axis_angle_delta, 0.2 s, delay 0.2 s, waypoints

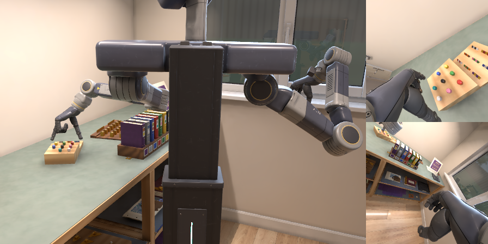R 323 -415 290, 14 0 -99, 78 62 11, 50, tips 15 14 124, 21 79 125, 4 79 125, -13 80 122, -27 82 109. L 392 538 111, -19 -4 -98, 15 -99 1, 72, tips 15 12 123, 15 -105 124, 6 -44 75, -10 -40 67, -21 -39 60. Base. Camera -995 16 590, 96 1 -28, 2 -100 2

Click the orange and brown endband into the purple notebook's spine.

right position: 0.0 0.0 0.0; rotation: -0.02 0.03 1.00 0.5; gripper: 5.0; thumb: 0.0 0.0 0.0; index: 0.0 0.1 0.0; middle: 0.0 0.0 0.0; ring: 0.0 0.0 0.0; little: 0.0 0.0 0.0
left position: 1.5 1.0 0.0; rotation: 0.52 0.43 0.73 0.3; gripper: 5.0; thumb: 0.0 -1.6 0.2; index: 0.0 1.7 -0.1; middle: 0.0 0.0 0.0; ring: 0.0 0.0 0.0; little: 0.0 0.0 0.0
base: 0.0 0.0 0.0
